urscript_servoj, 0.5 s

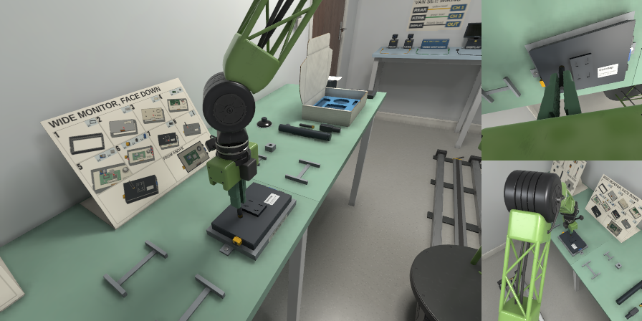R joints -12 46 98 0 36 -137, 880 168 870, 0 0 -100, -51 -86 0, 9. Torso joints 637. Base. Camera 810 582 1246, 11 -84 -52, -99 -9 -8
servoj([-0.2021, 0.8102, 1.7112, -0.0029, 0.6208, -2.3997])
rq_move(234)
set_torso([0.637])
set_base([0.000, 0.000, 0.0000])

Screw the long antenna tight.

servoj([-0.2018, 0.8105, 1.7107, -0.0010, 0.6222, -1.5972])
rq_move(240)
set_base([0.000, 0.000, 0.0001])
